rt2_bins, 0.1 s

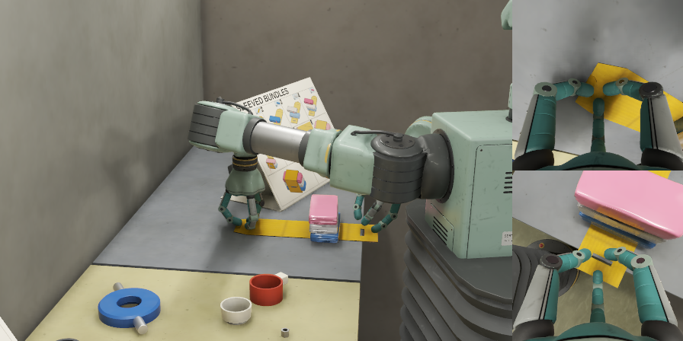R 437 155 39, -10 58 -81, 93 -24 -29, 34, tips 0 -20 146, 17 10 147, -30 18 151. L 518 435 3, 1 1 -100, 70 -71 -1, 17, tips 0 17 134, 13 -7 132, -16 -7 134. Base. Camera -1051 565 674, 94 -10 -32, -10 -99 -1

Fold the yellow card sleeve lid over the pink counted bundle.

0 127 124 127 128 128 128 195 128 128 128 128 128 128 130 127 128 128 127 135 123 129 128 202 128 128 128 129 127 128 128 128 127 128 128 128
